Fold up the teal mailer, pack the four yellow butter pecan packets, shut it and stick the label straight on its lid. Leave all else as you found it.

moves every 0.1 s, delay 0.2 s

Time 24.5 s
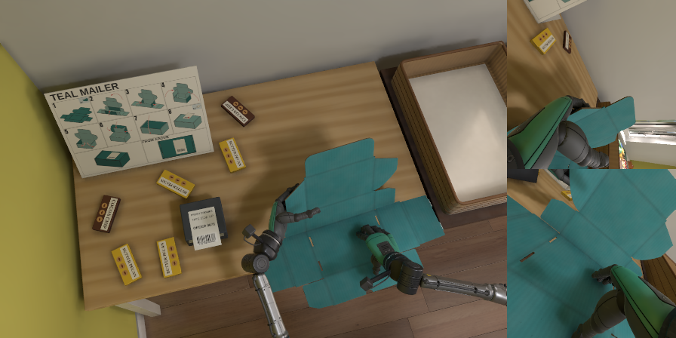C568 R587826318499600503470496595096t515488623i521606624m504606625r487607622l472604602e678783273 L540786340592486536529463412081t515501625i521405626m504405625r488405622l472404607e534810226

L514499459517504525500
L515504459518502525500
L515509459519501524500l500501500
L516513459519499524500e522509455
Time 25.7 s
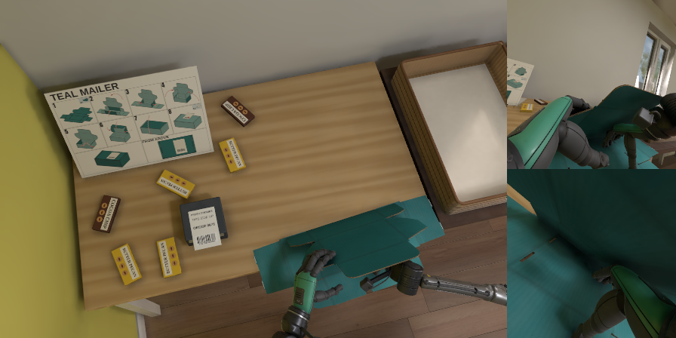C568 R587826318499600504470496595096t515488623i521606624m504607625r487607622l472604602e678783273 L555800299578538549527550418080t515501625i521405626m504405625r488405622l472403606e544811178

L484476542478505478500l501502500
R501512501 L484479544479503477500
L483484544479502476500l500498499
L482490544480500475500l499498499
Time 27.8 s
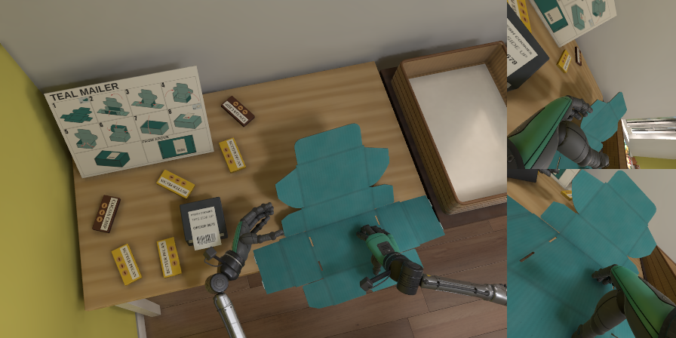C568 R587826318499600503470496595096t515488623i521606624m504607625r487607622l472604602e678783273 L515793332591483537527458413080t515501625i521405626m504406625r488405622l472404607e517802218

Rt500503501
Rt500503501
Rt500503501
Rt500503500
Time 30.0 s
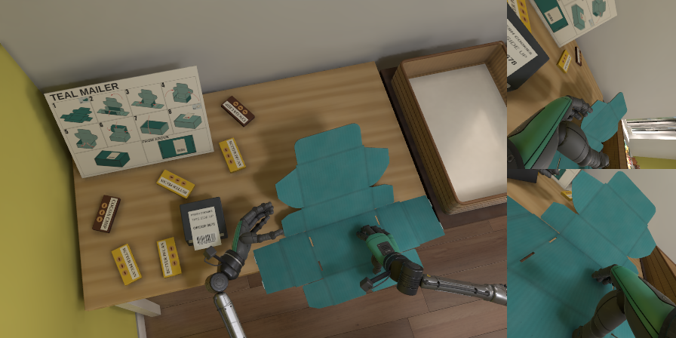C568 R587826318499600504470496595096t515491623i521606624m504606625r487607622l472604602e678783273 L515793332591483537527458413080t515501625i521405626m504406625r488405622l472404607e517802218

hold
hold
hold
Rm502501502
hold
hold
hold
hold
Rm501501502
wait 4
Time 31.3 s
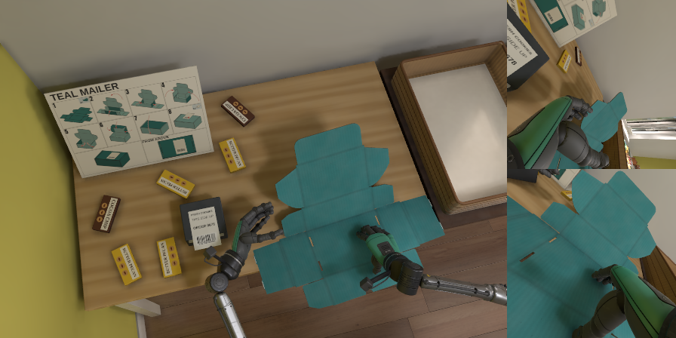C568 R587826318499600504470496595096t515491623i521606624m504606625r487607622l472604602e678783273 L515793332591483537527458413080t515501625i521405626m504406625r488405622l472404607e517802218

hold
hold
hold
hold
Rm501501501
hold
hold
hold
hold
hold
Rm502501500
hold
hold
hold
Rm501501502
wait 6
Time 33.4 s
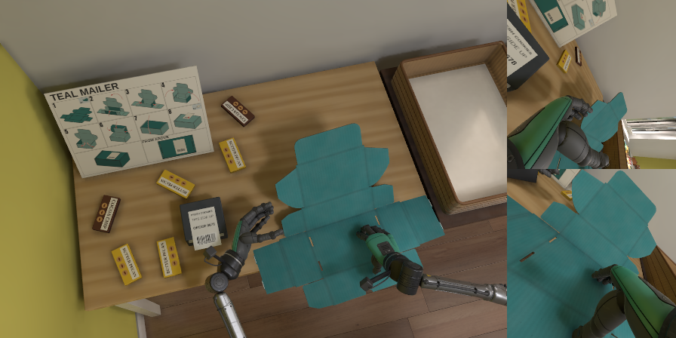C568 R587826318499600504470496595096t516491623i521606624m504606625r487607622l472604602e678783273 L515793332591483537527458413080t515501625i521405626m504406625r488405622l472404607e517802218

Rm501500502
hold
hold
hold
hold
hold
hold
hold
hold
hold
Rm501501501
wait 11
R501498501496498499500t499504502i500499500m501499501r500499500l500499500 L503503491508501508500t500501500m500501500r500501500l500501500
R501487502496496499500t499513502i500494501m500493500r500493500l500495503 L506504479517502517500t500495500i500505500m500507500r500507500l500506502
R500483506498488499500t499516501i500489501m500487500r500488500l500492504 L509505471522502521500t500490500i500511500m500512500r500512500l500509502
R499486508500480499500t500511500i500485501r500488500 L509502469523503521500m500512500r500512500l500511502
R499493509502474499500t500508499i500487500m500489500r500488500l501493503e512487505 L510503469522503521500t499491500i500510500m500506500r500505500
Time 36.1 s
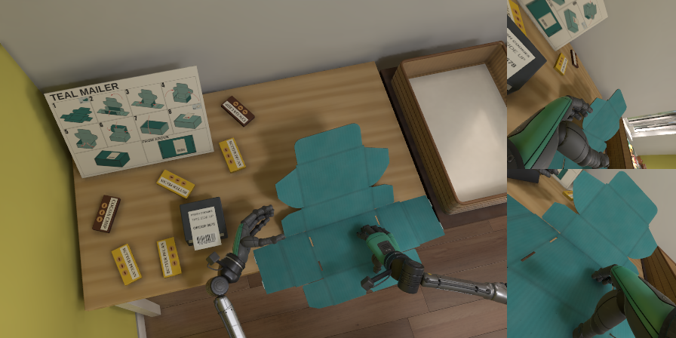C568 R587823319500600501466499594088t515499625i521602625m504602626r488602622l472602604e679781275 L517795327594491534531475408075t516499625i521408626m504410625r488409622l472408608e520805213

R499497511502471499500t500508500i500489500m500488500r500488500l501494503 L510503470522503522500t499492500i500504500m500505500r500505500l500506500
R499500512503470499500t500505500i500490500m500488500r500488500l500490503 L510504471522503522500t500498500i500504500
R499500512503469499500t500505500i500495500m500494500r500495500l500491502 L510503470522503521500t500498500i500503500
R500500511503469499500i500496500m500495500r500496500l500496500 L510503470522504521500t500498500i500502500
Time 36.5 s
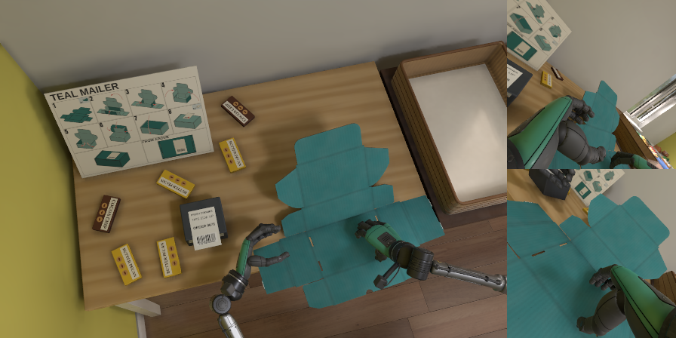C568 R586821323501600504435498576060t515511625i521585625m504587625r488586622l473593608e684777276 L521796315594511531530513405053t515487625i521419626m504420625r488419622l472419609e527810206

R500499511503469499500t501507500i500496500m500498500l500497499 L511504469522504521500t501484498i500508499m500504499
R500500511503470499500t502523496i500487499m500493499 L511504470522504522500t500498500i500501500m500501500
R499499512503470499500t500503500i500497500m500498500r500499500l499503498 L512505470522503522500i500499500
R499500511503469499500t499493500i500503500l499501499 L516505471522503521500
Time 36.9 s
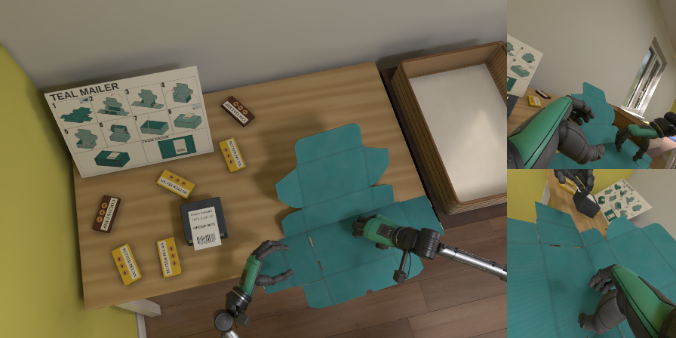C568 R586820327500600509409496542048t515517625i521578625m504581625r488581622l473582611e684773278 L525798302590529533516548414041t515480624i521425625m504423625r488421622l472420609e533813199

R499499511503470499500 L521506472522503521500t500503500m500499500
R499501510503473499500 L528507475522504521500e518502478
R499504508502478499500 L534509478522504522500e514498472
R500508505501486500500 L542512481522504521500e510494465
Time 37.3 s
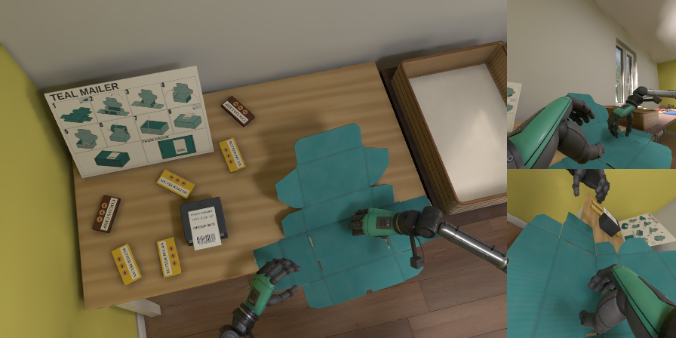C568 R586820332497599512400497503048t515515624i521578625m504579625r488580622l472582609e677772279 L531801291580544542495573432048t515485625i521422626m504422625r488421622l472420609e541814192

R500511502501494500500 L547513483523503521500e507490462
R501513500 L551514484523503521500e504487461
R500513499 L554514485522503521500e501484463
R500514500500500500500 L554516485522503521500e501483466
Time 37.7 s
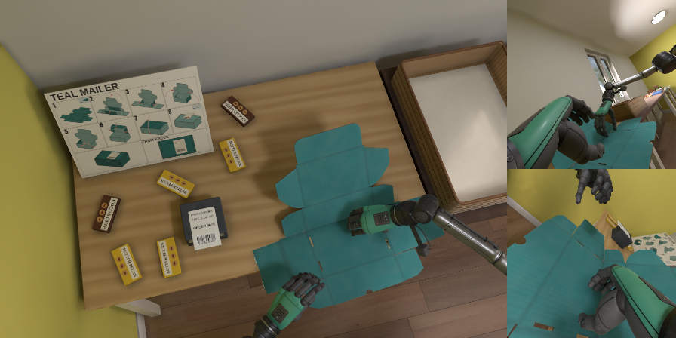C568 R585824334496599513401497486050t515514624i521579625m504579625r488580622l472582609e673773279 L548806285567552553468584457048t515485625i521422626m504422625r488421622l472420609e545811177

R500515500 L554516485522503521500e502484471
R501516500i500501500 L551519487521503521500e504487476
Rt501502501 L546524491519502519500e500489482
Rt502503501 L530539498513502513500e502497495
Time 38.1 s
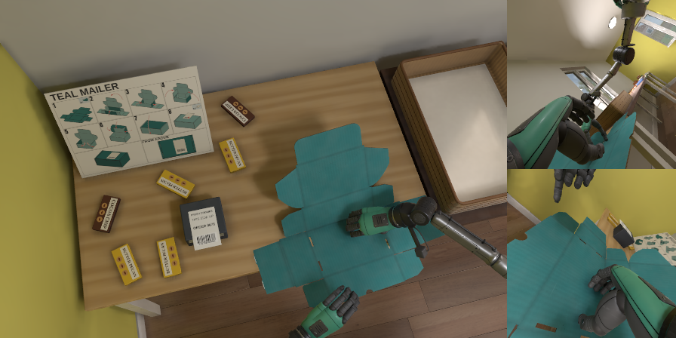C568 R585825334495599514401497486051t514512624i521577625m504579625r488580622l472582609e672773278 L569812279553552567442580484048t515485625i521422626m504422625r488421622l472420609e546804165

Rt502504501i501503501 L514550504507501507500e501504506
L503538506e499506509
Ri501503501 L500518504
Rt502505501i501504501
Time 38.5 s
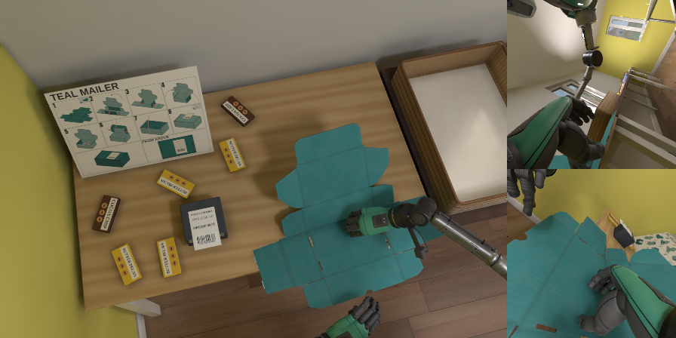C568 R585825334496599514401498486051t514512624i521578625m504579625r488580622l472582609e672773279 L580828278546549574429571497048t515485625i521422626m504422625r488421622l472420609e546804165

hold
Rt502505500i501505500
Rt502505500
hold
L499499503
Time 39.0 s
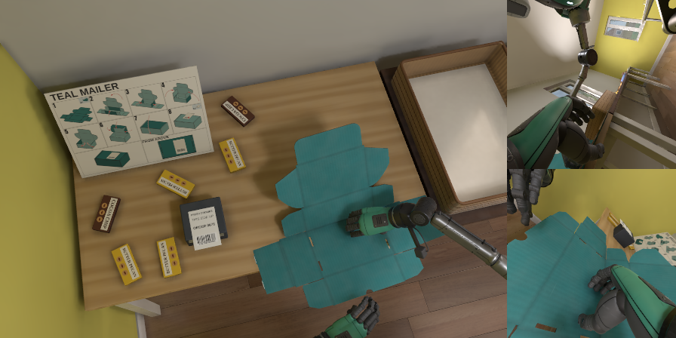C568 R585825334496599514401498486050t515513625i521579625m504579625r488580622l472582609e672773279 L580829278546549574429571497048t515485625i521422626m504422625r488421622l472420609e546805165

hold
Rt503505500i501504501
hold
Ri501505501
Rt503506500
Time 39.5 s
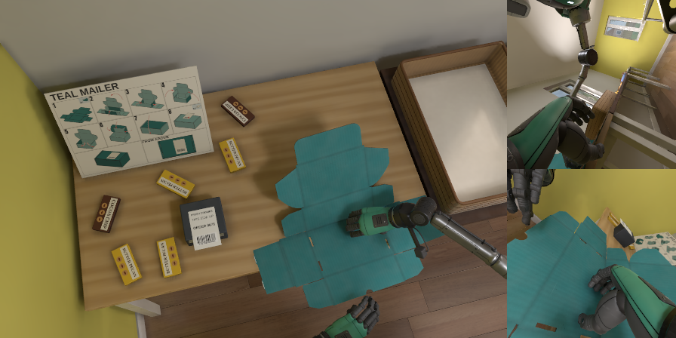C568 R585825334496599514401498486050t515513625i521579625m504579625r488580622l472582609e672773279 L580829278546549574429571497048t515485625i521422626m504422625r488421622l472420609e546805165

L497501507
L494501517
L491501525
Ri500505501 L490501528
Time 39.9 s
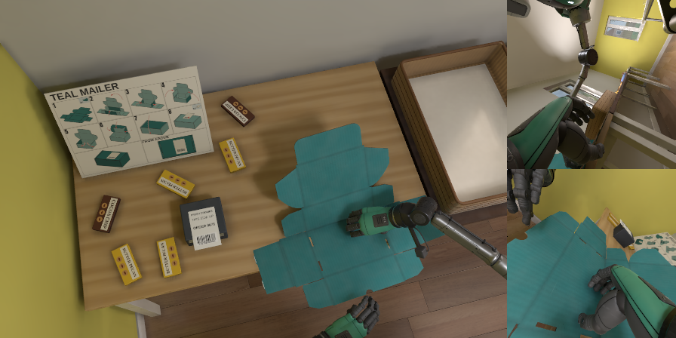C568 R585825334496599514401498486050t515514624i521579626m504579625r488580622l472582609e672773279 L579829280546549574429571497048t515485625i521422626m504422625r488421622l472420609e545806167

Ri500505500 L492495522499500500500
Rt503506499 L496484513498500500500
L498475507497499500500
L498473507497499500500
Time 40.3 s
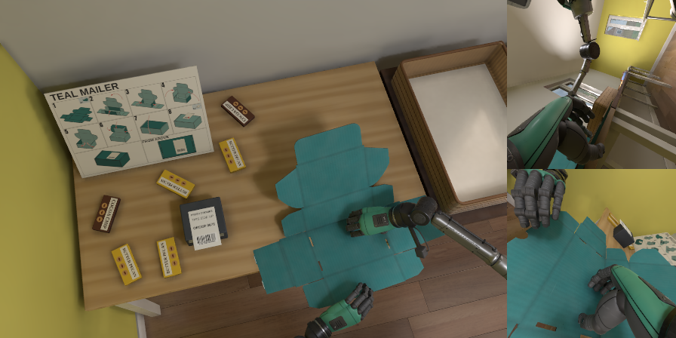C568 R585825334496599514401498486050t515514624i521579626m504579625r488580622l472582609e672773279 L576828288546549574429571497049t516485625i521422626m504422625r488421622l472420609e542809174

Rt503506500 L497474511497499500500t498498499
L495475514497499500500t497497499e482498510
L494478518497498500500e481498515
Rt503506501 L493481521497499500500
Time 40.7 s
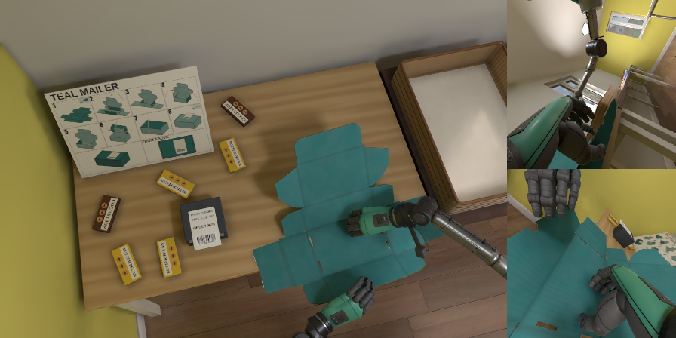C568 R585825334495599514401497486050t515514624i521580625m504579625r488580622l472582609e672773279 L576818291545552572430571493050t517487624i521422626m504422625r488421622l472420609e537808176

Ri501503501 L492485525496500500500t496495500
L491490527495501500500t495493500
L491495529494503499500t494492500
L490500530492507499500t493492499
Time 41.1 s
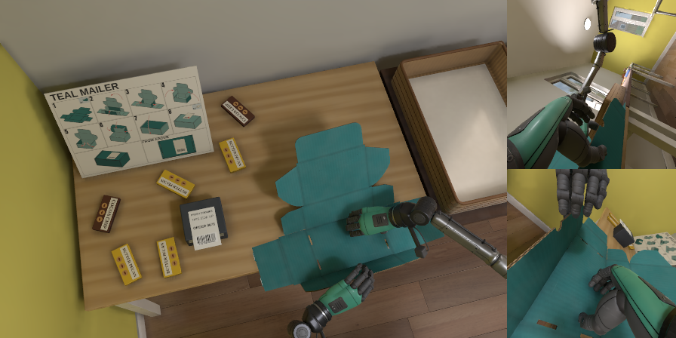C568 R585825334496599514401498486050t515515624i520580626m504579625r488580622l472582609e672773279 L572810300545556569430571488052t518488624i521422626m504422625r488421622l472420609e529808185

Rt503505500i501502500 L490505530491509499500t492493499
L490509529490510499500
Rt503504500 L496507510496505499500t493498500
L506500479507497501500t494501500
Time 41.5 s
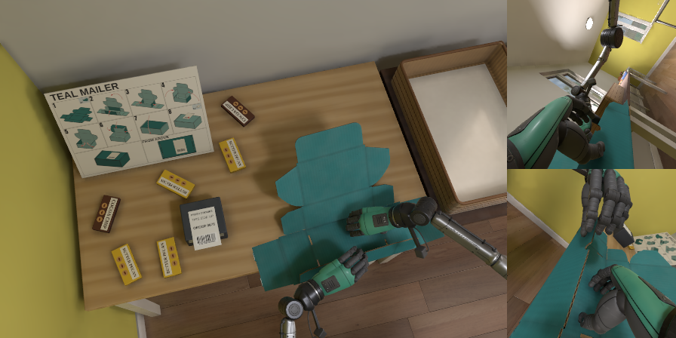C568 R585825334496599514401498486050t515515624i520581626m504579625r488580622l472582609e672773279 L570810309552562559430571488044t516481624i521422626m504422625r488421622l472420609e523807201

Ri501501501 L511500452514498501500t496503500
L509508441513509501500t499505500e514497448
L500514445506517500500t503496501i500505500m500505500r500505500l500506500e502492466
Ri502501500 L491514453497516499500t505496501e492487476
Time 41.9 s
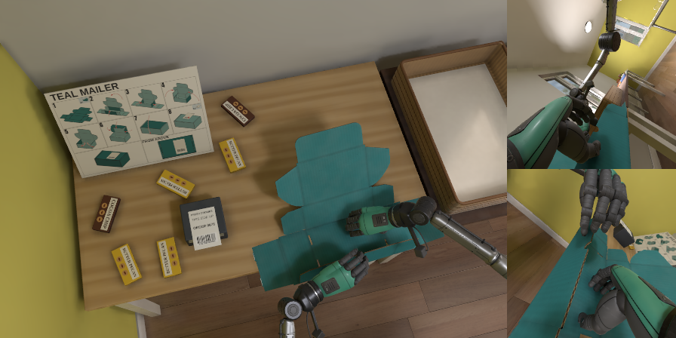C568 R585825334496599514401498486050t515515624i520580626m504579625r488580622l472582609e672773279 L572810299553557564430571495043t510480624i521422626m504422625r488421622l472420609e527807186

Ri502501500 L480508464487508498500i500505500m500505500r500505500l500506500
L470501476478500498500t502495500i500506500m500505500r500505500l500506500
L463497484472495499500i500506500m500505500r500505500l500506500
Rt502504501i502500500 L461496488470493499500t500495500i500506500m500505500r500505500l500505500
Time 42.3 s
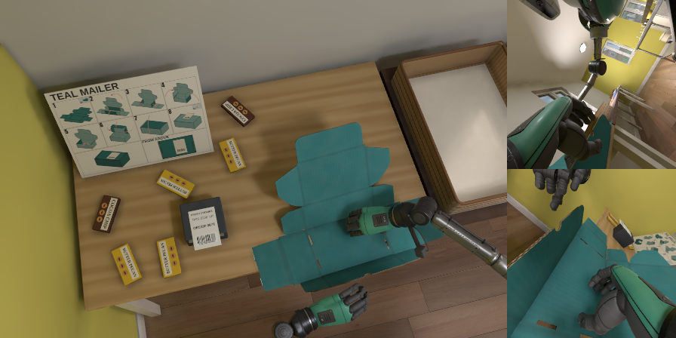C568 R585825334496599514401498486050t515514624i521580626m504579625r488580622l472582609e672773279 L568814281563559551431572501035t515477625i521427626m504427625r488426622l472426609e523801177

L463497489471492500500t500495500i500506500m500505500r500505500l500505500
L466498490472490500500t500495500i500506500m500505500r500505500l500505500e479472488
Ri501500500 L473500493473488499500t500495500i500506500m500505500r500505500l500505500
L482503496474486499500t500495500i500506500m500505500r500505500l500505500
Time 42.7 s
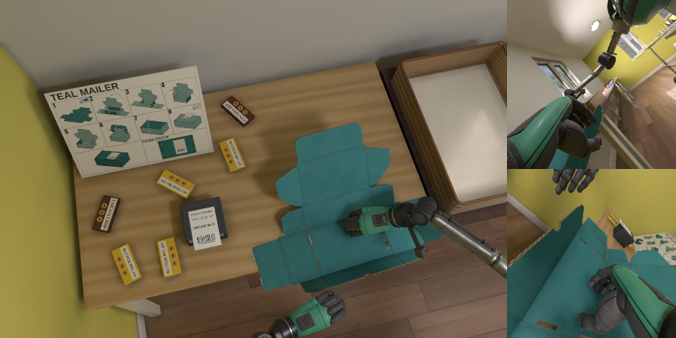C568 R585825334496599514401498486050t515514625i522580625m504579625r488580622l472582609e672773279 L553812274559575530433566466022t515471625i521435626m504434625r488432622l472433609e515791172

L491507500476483499500t500495500i500506500m500505500r500505500l500505500
Rt503505500i500499500 L497509503477481499500t500495500i500506500m500505500r500505500l500505500
L501511504478480499500t500495500i500507500m500505500r500505500l500505500
L503511505478480500500t500495500i500507500m500505500r500505500l500505500e488476494
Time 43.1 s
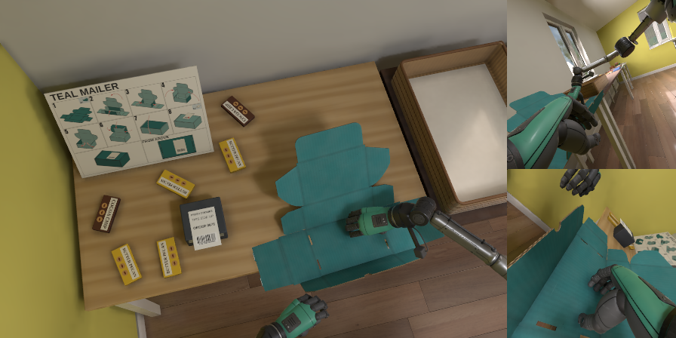C568 R585825334496599514401498486050t515514625i522580625m504579625r488580622l472582609e672773279 L547814271556581515445550433009t515465625i521442626m504440625r488439622l472439609e511783168

Rt503505499i500499500 L503511505478479500500t500495500m500505500r500505500l501505500
L503511505478479500500t500496500m500505500r500505500e489481500
L503511505478479499500t500495498i500504498m500501499r500505500e495494502
Ri500499501 L503511505478479499500t502481493i499510496m500504498l500501500e497501505
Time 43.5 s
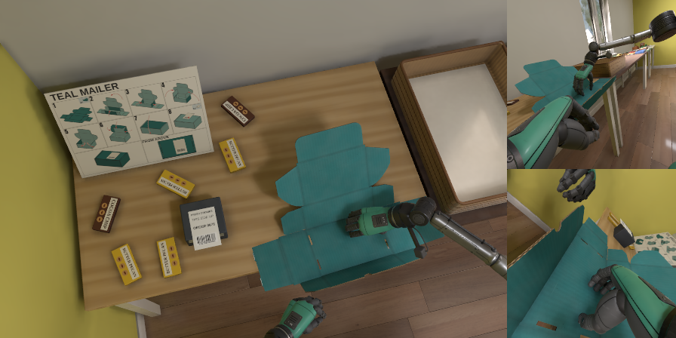C568 R585825334496599514401498486051t514514624i522580625m504579625r488580622l472582609e672773279 L548818272554584505468526409000t515460625i521448626m504446625r488445622l472445609e506774167

L501509505483483500500t503476489i499513494m500504497e496500506
L500505504491491500500t502487495i499508497m500502499
Rt504506501 L499502502497497500500t501498499i500503499m500499500
Ri499499500 Lt501499500
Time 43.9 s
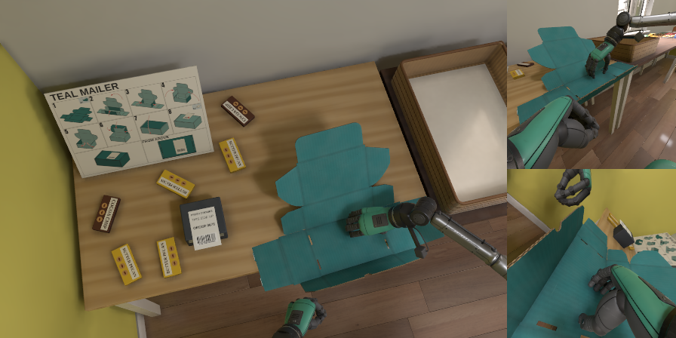C568 R585825334495599514401497486051t514514624i521580626m504579625r488580622l472582609e672773279 L549822273554584497493501400000t514454623i522448626m504448624r488449622l473447609e505774169

hold
Ri499498500 Lt501498499
Rt505506500
L500502502
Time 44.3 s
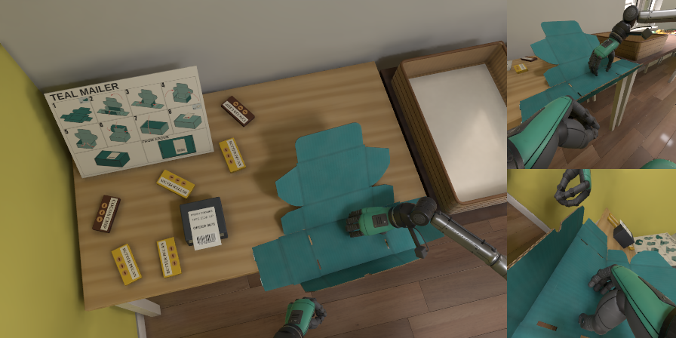C568 R585825334496599514401498486050t514514624i521580625m504579625r488580622l472582609e672773279 L549822273554584497493500400000t514457624i522448626m504447624r488449622l473447609e505774168

Rt505507500 L501502502
Ri500498500
Rt506507500
hold
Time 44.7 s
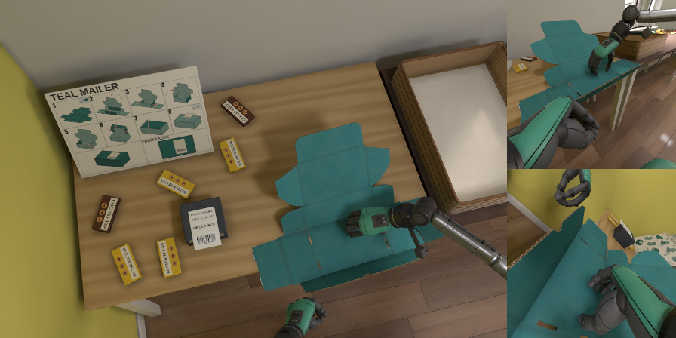C568 R585825334496599514401498485050t514514624i521580625m504579625r488580622l472582609e672773279 L549822273554584497493501400000t514457624i522448626m504447624r488449622l473447609e505774168

hold
Ri500498500 L490499520499501500500
Rt506507500 L481498538499502500500
L478498545
Rt507507500 L482499540500501500500
L487499536e483485537
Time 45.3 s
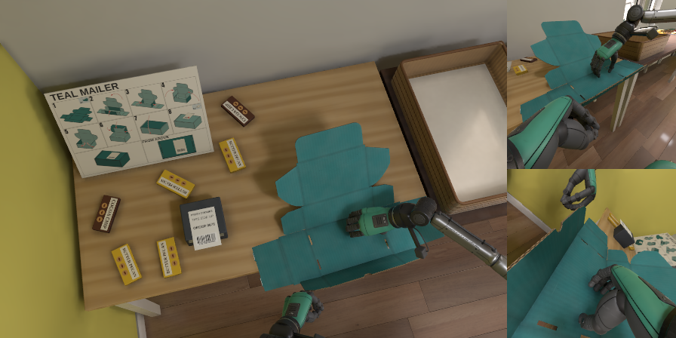C568 R585825334496599514401498485050t514514624i521580625m504579625r488580622l472582609e672773279 L544821282554584495491500400000t514457624i522448626m504447624r488449622l473447609e499773180

L491498536e484481538
Ri500497500 L496498537
L502498536
L507499532e496493534
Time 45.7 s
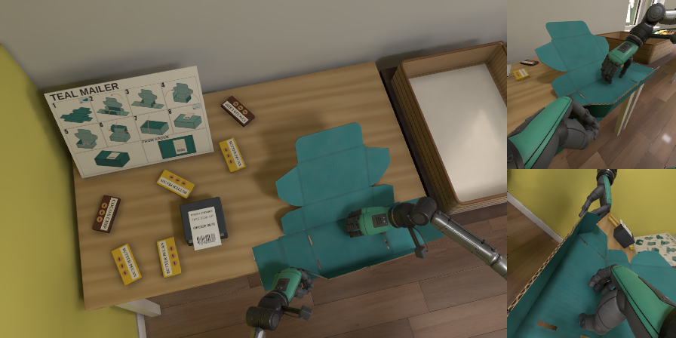C568 R585825334496599514401498485050t515514624i521580625m504579625r488580622l472582609e672773279 L540820296555584495491500400000t514457624i522448626m504447624r488449622l473447609e492767195

L513500529e504515525
Rt507508500 L520500524e508526520
L524501519e509524517
L525501512
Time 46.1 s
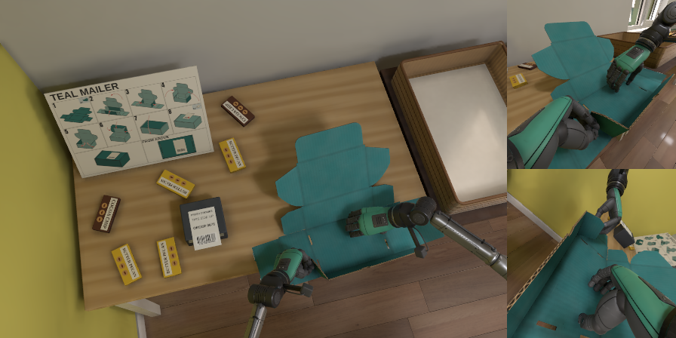C568 R585825334496599514401498485051t515514624i521580625m504579625r488580622l472582609e672773279 L543820307555584495491500400000t514458624i522449626m504447624r488449622l473447609e492769207

L524501508
L499503503500491500500
Rt507508499 L465504499500478500500
Ri499496500 L442503501500473500500i500502499
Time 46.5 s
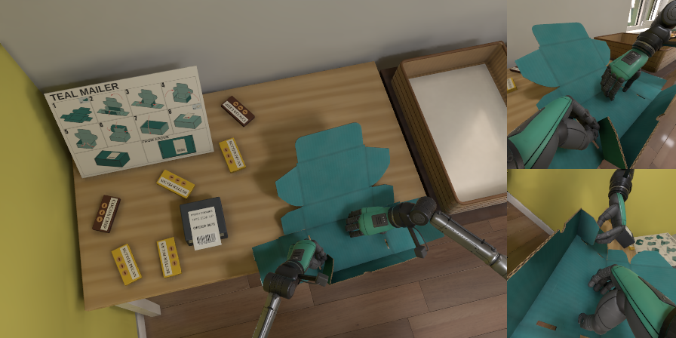C568 R585825334496599514401498485050t515514624i521580625m504579625r488580622l472582609e672773279 L552820312555584497495500400000t514458624i522449626m504447624r488449622l473447609e494774210

L439502508500475500500
Rt507509500 L448502520499483500500
L460503528
L471503533500498500500e512546512
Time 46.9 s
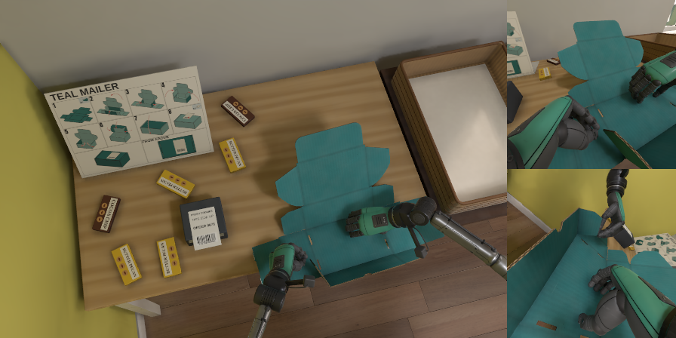C568 R585825334495599514401497485051t515514624i521580625m504579625r488580622l472582609e672773278 L529820314552584515527500404000t514457624i522448626m504447624r488449622l473447609e490758205

L474504538e518550522
L475506552500499501500e527553540
L484507562
L504509560
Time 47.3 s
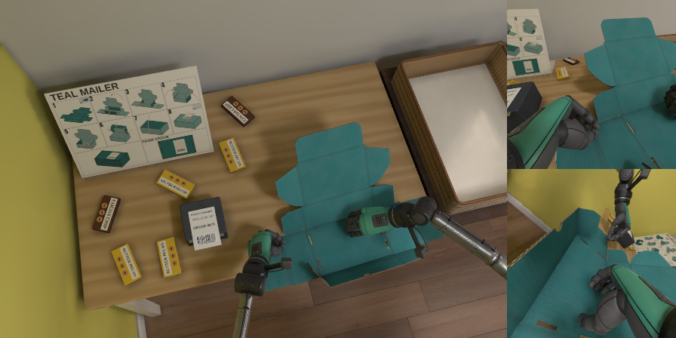C568 R585825334496599514401498485050t515514624i521579625m504579625r488580622l472582609e672773279 L519821326553584516529500404000t514457624i522448626m504447624r488449622l473447609e497778214

L520506545500500501500
L525502516
L521497491
L515495474i499503499
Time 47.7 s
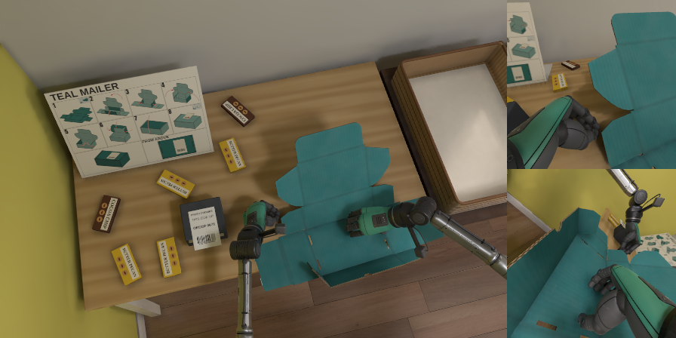C568 R585825334496599514401498485050t515514624i521579625m504579625r488580622l472582609e672773279 L521823346553584515528500404000t514457624i522448626m504447624r488449622l473447609e506785231

Rt507509500 L513494468
L514494468
L517493471
Ri500497500 L523494476
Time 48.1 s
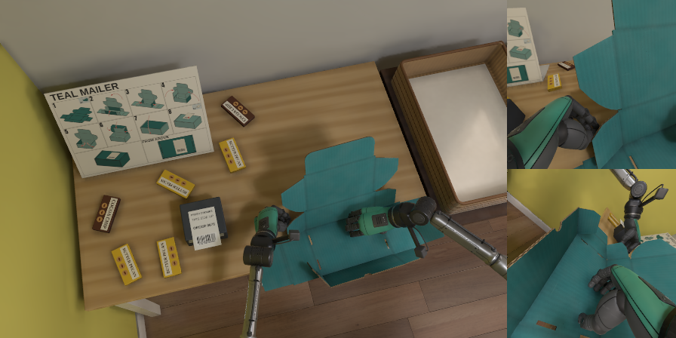C568 R585825334496599514401498485050t515514624i521579625m504579625r488580622l472582609e672773279 L528821336552584516529501404000t514457624i522448626m504447624r488449622l473447609e500782219

L528495483
L532498491
Rt507509499 L532500498t502487495i499509497m500503499
L529502505t504472486i498517492m500507497
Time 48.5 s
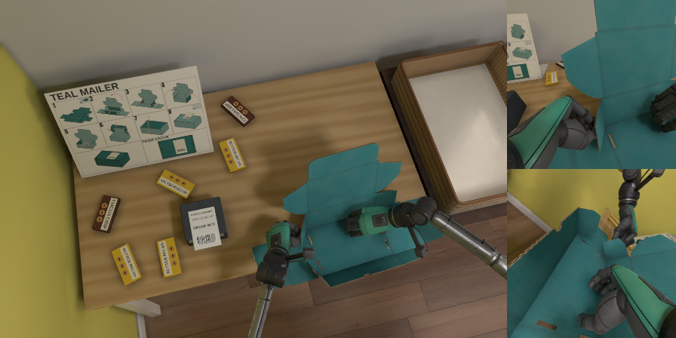C568 R585825334496599514401498485050t515514625i521579625m504579625r488580622l472582609e672773279 L537818327551584517529501404000t514457624i522448626m504447624r488449622l473447609e498780213

L517504504t507461476i497523488m501510495
L492505491i498524488m501510495
L469505477t508465478
L461503472500500499500t508467479
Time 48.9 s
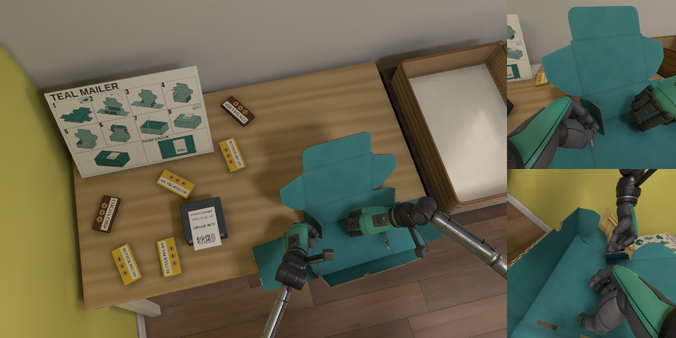C568 R585825334496599514401498485050t515514624i521579625m504579625r488580622l472582609e672773279 L547818327552584516529500404000t513451622i521449625m505447625r488449622l473447609e499782214

Rt507509500 L464503473t507472482i498519490m500510495
L475502482t505479488i499515493m499507497e489470481
L488502493t504487493i500510496m499504498
Lt503495497i502505499m500502500
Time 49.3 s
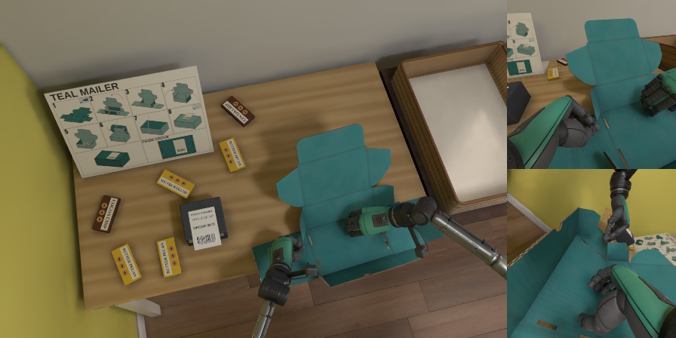C568 R585825334496599514401498485050t515514624i521579625m504579625r488580622l472582609e672773279 L533819315552584517529501404000t512450621i521450625m504446625r488449622l473447609e491766203

L499501502t503504500i504501500m501499500
hold
Ri500497500 Lm500499500
hold
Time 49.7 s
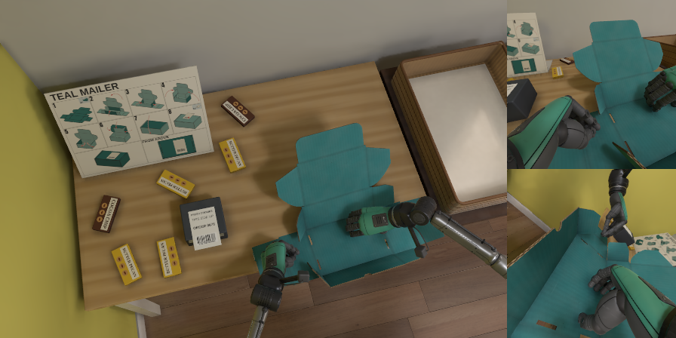C568 R585825334496599514401498485050t515514624i521579625m504579625r488580622l472582609e672773279 L531819314552584516529501404000t513455622i523450626m503446625r488449622l473447609e491766202

hold
L499501497504504504500t501503500i501497501m500498500r500497500l499498501
L499500489511511511500t501514502i501487503m500490501r499488501l498489501
L499500482517516516500t501524502i501479502m500483501r500483500l499481501
